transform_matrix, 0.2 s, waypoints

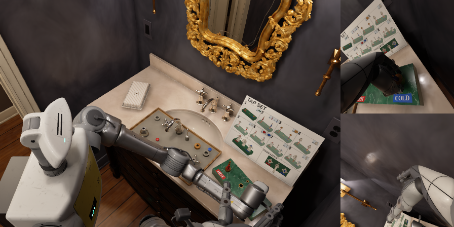R 583 -150 687, 50 85 -13, 86 -51 -3, 104, tips 9 -10 133, 25 112 135, 7 113 135, -11 113 131. L 794 127 73, 0 -1 -100, -59 -81 1, 30, tips 15 -27 134, 26 -72 135, 7 -74 135, -11 -43 71. Base. Camera 401 -435 1288, -1 67 -74, 100 0 -1
right matrix: 0.091 0.860 0.502 0.583 0.099 -0.510 0.854 -0.150 0.991 -0.028 -0.132 0.687; gripper: 0.104; thumb: 0.009 -0.010 0.133; index: 0.025 0.112 0.135; middle: 0.007 0.113 0.135; ring: -0.011 0.113 0.131
left matrix: 0.807 -0.591 0.000 0.794 -0.590 -0.807 -0.010 0.127 0.006 0.008 -1.000 0.073; gripper: 0.030; thumb: 0.015 -0.027 0.134; index: 0.026 -0.072 0.135; middle: 0.007 -0.074 0.135; ring: -0.011 -0.043 0.071
base: 0.000 0.000 0.000

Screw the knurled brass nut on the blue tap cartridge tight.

right matrix: 0.091 0.860 0.501 0.583 0.100 -0.509 0.855 -0.148 0.991 -0.027 -0.132 0.687
left matrix: 0.654 -0.757 -0.005 0.793 -0.757 -0.654 0.000 0.128 -0.003 0.004 -1.000 0.072; gripper: 0.027; thumb: 0.015 -0.031 0.133; index: 0.025 -0.071 0.134; middle: 0.007 -0.073 0.135
